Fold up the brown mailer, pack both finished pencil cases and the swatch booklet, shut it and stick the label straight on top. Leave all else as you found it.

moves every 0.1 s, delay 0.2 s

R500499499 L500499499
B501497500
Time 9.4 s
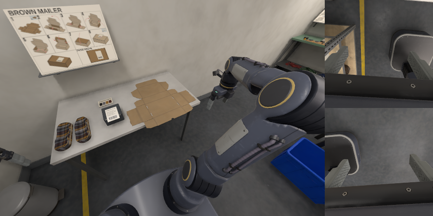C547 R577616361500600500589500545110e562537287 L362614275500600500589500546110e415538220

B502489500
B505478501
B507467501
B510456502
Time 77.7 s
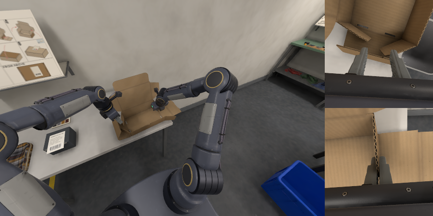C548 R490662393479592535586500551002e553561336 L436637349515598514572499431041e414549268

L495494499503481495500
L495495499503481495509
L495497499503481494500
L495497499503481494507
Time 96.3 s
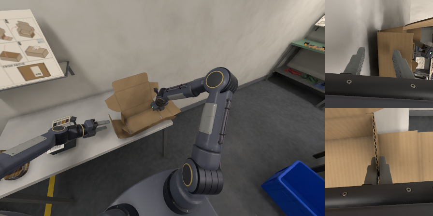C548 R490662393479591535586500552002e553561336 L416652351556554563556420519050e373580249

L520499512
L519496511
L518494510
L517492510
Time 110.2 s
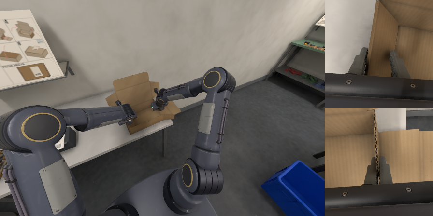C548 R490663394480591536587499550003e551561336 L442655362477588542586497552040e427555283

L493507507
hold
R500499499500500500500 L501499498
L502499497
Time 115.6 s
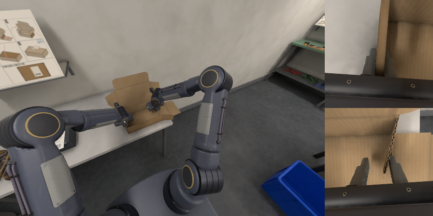C548 R480659390480591536587500550044e546559336 L436664364479589541589500545009e423559286

R474499509
R491499497
R507499481500500500494
R519500472500501501500e513486486
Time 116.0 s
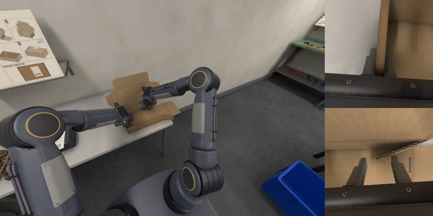C548 R470659391480591535587500550044e539562338 L436664363479589541589500545009e424559286

R525501472500502502500e517485484
R538501481499504502494e524486483
R549500491498505503500e531488483
R556500501498504502494e536493484
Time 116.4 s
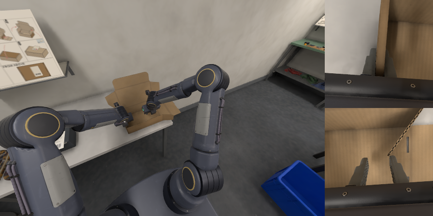C548 R481659382479591536588502547032e546555332 L436664364479589541589500545009e423559286

R555500506497501501500
R554502509492499500494
R552502509486499501500
R548503502485498501494
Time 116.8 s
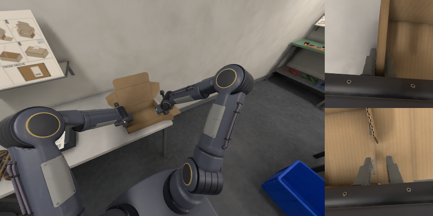C548 R503660384478593531589506544020e561555326 L436664364480589541589500545009e423559286

R544503492487498500500
R537503475490498498495
R530503462492499497500e513492479
R515502458494500497497e505489480
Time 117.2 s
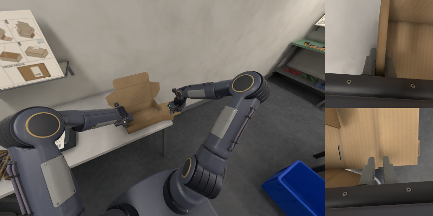C548 R522661381478597512588515544008e573558323 L436664363480589541590500545009e423559286

R502502460495500497500e499489486
R488501469
R479502480
R476502500501500501500
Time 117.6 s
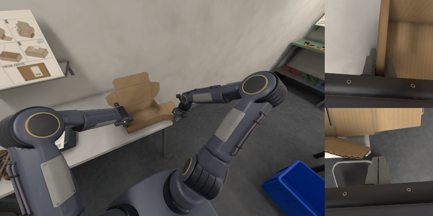C548 R524662365481598506589514544000e574554316 L436664364480589541589500545009e423559287

R476501519503500502500
R479499533
R481498537501500500500
R478497533498500498500 L499503500
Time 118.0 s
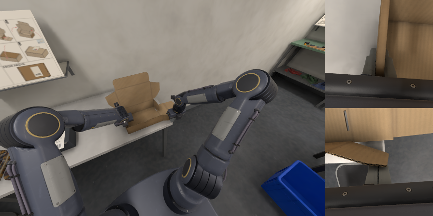C548 R515663371480598509589515544000e570556323 L436664364480589541589500545009e423559286

R470497525495500497500
R463497513493500497500
R460497503492499496500e474518526
R461498489491499496500
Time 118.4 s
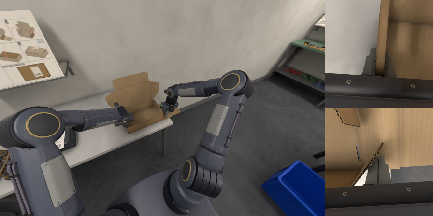C548 R503662381483599502589515543000e562564334 L435664363479589541589500546009e423559286

R465499478491499496500
R476500472494500497500
R487500472496500498500
R495500482498500499500
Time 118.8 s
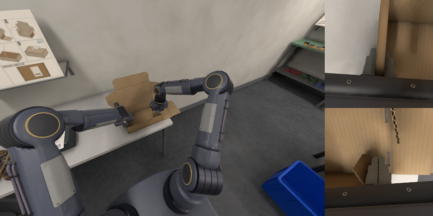C548 R490662374489599490589515543000e553567340 L436664363479589541589500545009e423559286

hold
hold
hold
hold
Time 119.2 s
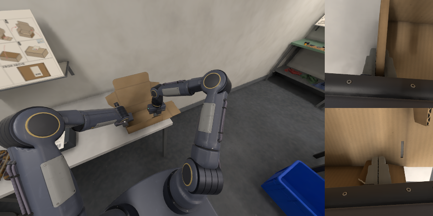C548 R488662370490599488589514542000e552566340 L436664364480589541589500545009e423559286

hold
R500500499
hold
hold
R503499511501500500500
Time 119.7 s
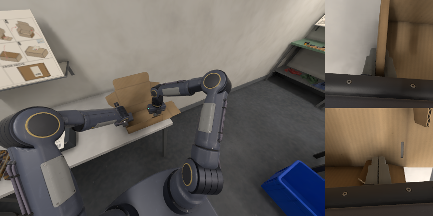C548 R488662370489599488589515542000e552566340 L436664364480589541590500545009e423559286

R508498522503500501500
R520499526506501503500
R529499523508501504500
R537495522510501506500
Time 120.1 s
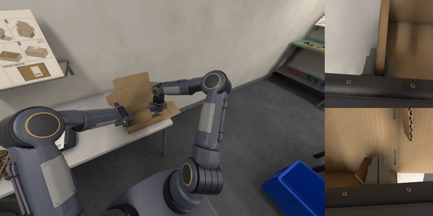C548 R492662377487599492589515543000e554567340 L436664363480589541590500545009e423559286

R538491524510501508500e534496483
R538486529508501511500e537502485
R536482534506500513500e535509489
R536485538505500513500e531516495
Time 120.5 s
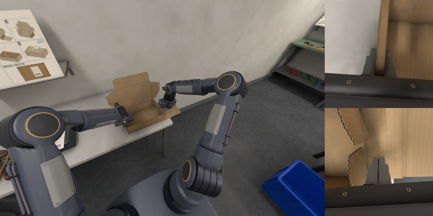C548 R507659388476597505588519543000e567565334 L436664364480589541589500545009e423559286

R536491539504500511500e526524501 L498503499502500500500
R534496539503500509500 L498503499503500497500
R532498539502500508500 L498503499505499494500
R525505536503500507500 L498502499506499492500
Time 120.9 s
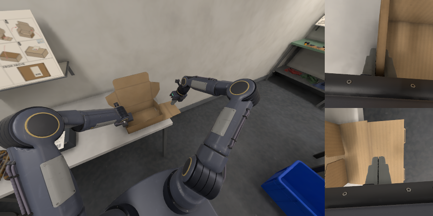C548 R522654405461591510584531545000e578573333 L435663364481589542589498545009e422559286

R518512530503501505500 L498502499506500491500
R506518517502501503500
R496520505
R488517497501500500500
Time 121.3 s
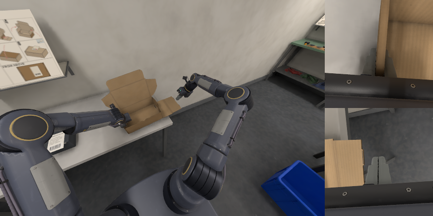C548 R530659417454588513581536545000e581585338 L435663363491588547588485544009e417559283

R485509493
R483502491
R482497490
R480494490 L499502499500500504500
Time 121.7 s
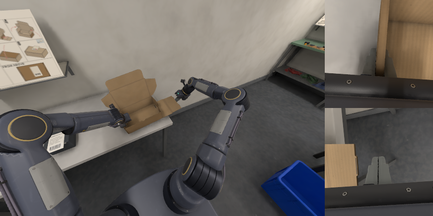C548 R524664415453587513581536546000e580585339 L435663363491588547589486544009e417559283

R479493490 L499503500498500508500
R475493488e495494501 L502503502497500509500e520501511
R477492488 L503503502498500508500
R478490489
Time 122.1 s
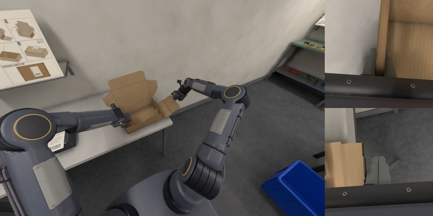C548 R516662412453587514581536546000e578582339 L435664363483589542589496545009e421559285

R479487489 L501503501501500501500
R479482489
R479478488501500499500
R478475488504501497500
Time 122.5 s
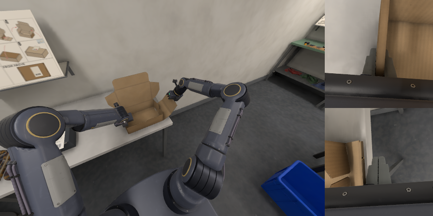C548 R508657407453587514581536546000e575577338 L435664363479589541589500545009e424559286

R478472488506502495500
R479471488507502495500
R480472488507502495518
R482476489507502494500
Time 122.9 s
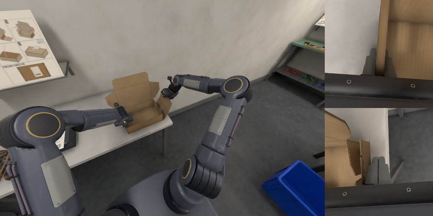C548 R500647403458589519584530546000e571569335 L435664363480589541589499545009e423559286

R482479489508502494540
R483485489508502494540
R486489491508502495539
R490493493505502497500
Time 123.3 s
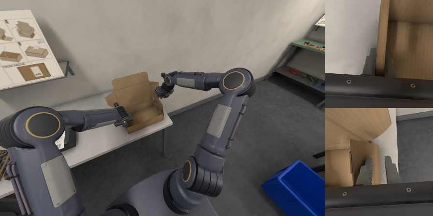C548 R492638399467589532587516546035e562556327 L436664364480589541589499545009e423559286

R495496496502501499500
hold
hold
hold
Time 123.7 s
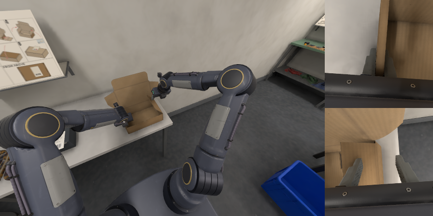C548 R490636397470588537589511545060e559553325 L435664363480589541589499545009e423559286

R494508499501498500500
R490516499502498499500e495508511
R491522499502499498500
R496524499502500497500
R501525500502501497500
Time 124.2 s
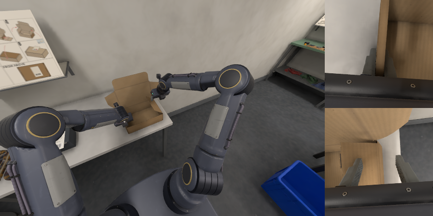C548 R488640397470588538588510547060e557555328 L435664364479589541589500546009e424559286

R503523501501501497496
R503521500501501496500
R501522500501501496493
R498523498501501496500
